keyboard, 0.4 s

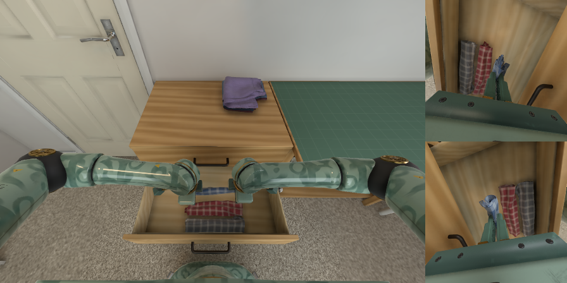R 96 579 226, 0 98 20, 0 20 -98, 5. L -79 580 220, 0 98 19, 0 -19 98, 5. Base. Head 0 52. Camera 1283, 0 78 62, 100 0 0

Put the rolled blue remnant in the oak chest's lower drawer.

R> f55 w9 i3 x5 L> d1 f55 w9 i3 x5
